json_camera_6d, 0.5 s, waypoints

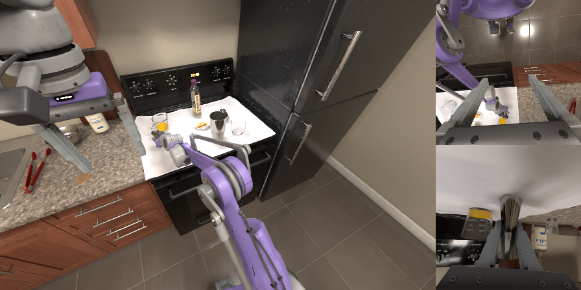R -339 -40 905, -60 -12 79, -73 48 -48, 26. L -186 21 293, 0 70 72, -90 31 -30, 80. Camera 673, 0 -70 -72
{"right": {"position": [-0.339, -0.040, 0.905], "rotation": [0.325, 0.868, 0.375, -0.734, 0.482, -0.478], "gripper": 0.026}, "left": {"position": [-0.186, 0.021, 0.293], "rotation": [0.427, 0.648, -0.631, -0.904, 0.305, -0.298], "gripper": 0.080}}

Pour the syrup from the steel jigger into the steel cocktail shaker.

{"right": {"position": [-0.339, -0.039, 0.907], "rotation": [0.326, 0.868, 0.374, -0.734, 0.482, -0.479], "gripper": 0.000}, "left": {"position": [-0.186, 0.021, 0.293], "rotation": [0.427, 0.647, -0.632, -0.904, 0.305, -0.298], "gripper": 0.080}}
